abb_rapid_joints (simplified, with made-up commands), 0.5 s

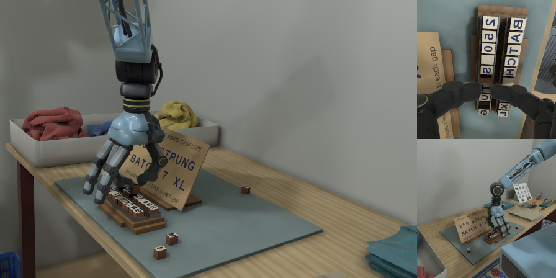R joints 54 58 65 131 -78 50 -129, 541 26 75, 1 0 -100, -97 -25 -1, 12, tips 0 -20 158, 30 100 174, 0 16 160, -30 100 173. Torso joints 515. Base. Camera 288 -922 443, 40 88 -25, 92 -39 8
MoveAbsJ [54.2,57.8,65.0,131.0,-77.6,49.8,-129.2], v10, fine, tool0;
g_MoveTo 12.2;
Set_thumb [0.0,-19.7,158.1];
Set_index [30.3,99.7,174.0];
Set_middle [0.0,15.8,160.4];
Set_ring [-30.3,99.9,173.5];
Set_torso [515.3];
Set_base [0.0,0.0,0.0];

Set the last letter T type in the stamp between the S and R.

MoveAbsJ [53.4,58.4,63.8,130.9,-78.8,49.2,-128.4], v20, fine, tool0;
g_MoveTo 0.0;
Set_thumb [0.0,-15.8,156.2];
Set_index [30.3,99.6,174.1];
Set_middle [0.0,10.3,157.9];
Set_ring [-30.3,100.6,173.1];
Set_base [0.1,0.0,0.0];
